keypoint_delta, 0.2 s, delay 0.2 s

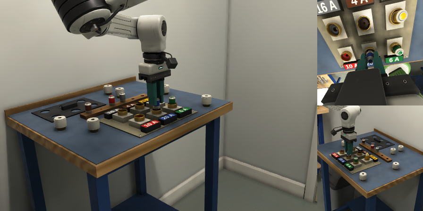R -19 305 947, 0 100 0, 69 0 73, 20. Base. Camera 373, -1 32 95, 100 3 0

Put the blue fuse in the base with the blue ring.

R500514500505501504496501496 B500500500
